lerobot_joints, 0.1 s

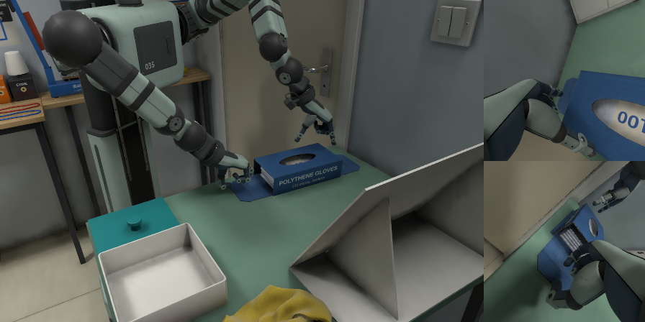R joints 111 34 29 117 -2 14 -81, 444 -95 14, 5 6 -100, 55 83 8, 17, tips 14 19 91, 14 60 92, 5 36 62, -8 34 56. L joints 120 -1 34 89 49 -4 27, 565 114 82, -11 -5 -99, -85 -51 12, 61, tips 13 10 103, 13 -89 104, 5 -37 63, -8 -33 56. Torso joints 714. Base. Camera 895 -732 516, -49 72 -48, 84 55 -4
{"right_j1.pos": 110.8, "right_j2.pos": 33.5, "right_j3.pos": 29.1, "right_j4.pos": 116.9, "right_j5.pos": -1.9, "right_j6.pos": 13.6, "right_j7.pos": -81.1, "right_grip.pos": 21, "right_thumb_x.pos": 13.8, "right_thumb_y.pos": 18.9, "right_thumb_z.pos": 90.8, "right_index_x.pos": 13.9, "right_index_y.pos": 59.8, "right_index_z.pos": 91.5, "right_middle_x.pos": 5.1, "right_middle_y.pos": 36.3, "right_middle_z.pos": 62.4, "right_ring_x.pos": -8.2, "right_ring_y.pos": 33.9, "right_ring_z.pos": 55.8, "left_j1.pos": 120.2, "left_j2.pos": -1.2, "left_j3.pos": 34.0, "left_j4.pos": 89.2, "left_j5.pos": 49.4, "left_j6.pos": -4.4, "left_j7.pos": 26.7, "left_grip.pos": 75, "left_thumb_x.pos": 13.0, "left_thumb_y.pos": 10.4, "left_thumb_z.pos": 103.3, "left_index_x.pos": 12.9, "left_index_y.pos": -89.0, "left_index_z.pos": 103.8, "left_middle_x.pos": 5.1, "left_middle_y.pos": -36.6, "left_middle_z.pos": 62.6, "left_ring_x.pos": -8.4, "left_ring_y.pos": -33.5, "left_ring_z.pos": 55.9, "t1.pos": 714.0, "forward.pos": 0.0, "left.pos": 0.0, "turn_left.pos": 0.0}

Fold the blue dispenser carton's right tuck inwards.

{"right_j1.pos": 110.0, "right_j2.pos": 35.0, "right_j3.pos": 28.3, "right_j4.pos": 114.5, "right_j5.pos": -3.7, "right_j6.pos": 10.2, "right_j7.pos": -83.1, "right_grip.pos": 21, "right_thumb_x.pos": 13.8, "right_thumb_y.pos": 18.8, "right_thumb_z.pos": 90.8, "right_index_x.pos": 13.8, "right_index_y.pos": 59.2, "right_index_z.pos": 91.5, "right_middle_x.pos": 5.1, "right_middle_y.pos": 36.8, "right_middle_z.pos": 62.0, "right_ring_x.pos": -8.2, "right_ring_y.pos": 33.9, "right_ring_z.pos": 56.0, "left_j1.pos": 118.9, "left_j2.pos": -1.5, "left_j3.pos": 33.6, "left_j4.pos": 88.5, "left_j5.pos": 49.7, "left_j6.pos": -4.0, "left_j7.pos": 28.0, "left_grip.pos": 75, "left_thumb_x.pos": 13.3, "left_thumb_y.pos": 11.1, "left_thumb_z.pos": 103.4, "left_index_x.pos": 13.2, "left_index_y.pos": -89.0, "left_index_z.pos": 104.1, "left_middle_x.pos": 4.8, "left_middle_y.pos": -36.8, "left_middle_z.pos": 62.7, "left_ring_x.pos": -8.0, "left_ring_y.pos": -33.0, "left_ring_z.pos": 56.3, "t1.pos": 714.0, "forward.pos": 0.0, "left.pos": 0.1, "turn_left.pos": 0.0}
